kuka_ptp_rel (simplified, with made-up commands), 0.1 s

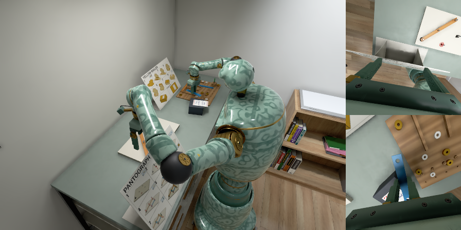R joints 120 73 -119 100 -117 98 13, 464 -441 122, -2 -3 -100, -29 -96 4, 21. L joints 153 63 -117 108 164 -130 89, 417 343 345, 0 0 -100, 0 -100 0, 110. Torso joints 274. Base. Camera 64 817 937, 33 -71 -63, -91 -42 1

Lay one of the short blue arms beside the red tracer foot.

R: PTP_REL {A1 -1.40, A2 -3.22, A3 1.37, A4 0.90, A5 0.36, A6 -0.01, A7 5.80}
R: GRIP(0.3)
L: PTP_REL {A1 -0.04, A2 0.02, A3 0.00, A4 -0.05, A5 -0.03, A6 0.00, A7 -0.06}
